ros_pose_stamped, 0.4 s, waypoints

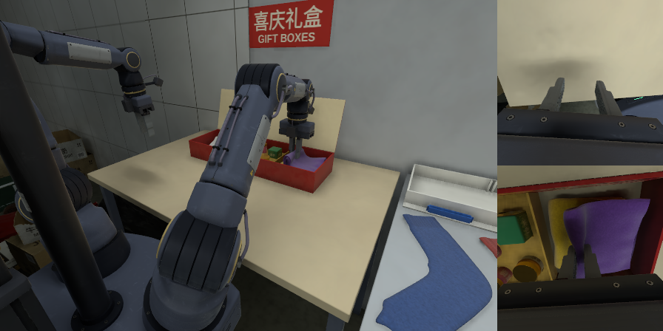R 627 -193 76, -1 0 -100, -16 -99 0, 11. L 399 259 180, 8 -3 -100, -33 -94 0, 46. Base. Camera -175 -413 433, 80 41 -44, 44 -90 -3
right_pose: {position: {x: 0.6274, y: -0.1932, z: 0.0761}, orientation: {x: -0.997, y: 0.079, z: 0.003, w: 0.002}}
right_gripper: {position: 0.0105}
left_pose: {position: {x: 0.3991, y: 0.2591, z: 0.1795}, orientation: {x: 0.985, y: -0.168, z: 0.043, w: 0.007}}
left_gripper: {position: 0.0463}
base: {forward: 0.0000, left: 0.0000, turn_left: 0.000}

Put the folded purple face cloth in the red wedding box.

right_pose: {position: {x: 0.6295, y: -0.1796, z: 0.0659}, orientation: {x: -0.997, y: 0.079, z: 0.003, w: 0.003}}
right_gripper: {position: 0.0066}
left_pose: {position: {x: 0.3992, y: 0.2591, z: 0.1795}, orientation: {x: 0.985, y: -0.168, z: 0.043, w: 0.007}}
base: {forward: 0.0000, left: -0.0001, turn_left: 0.000}
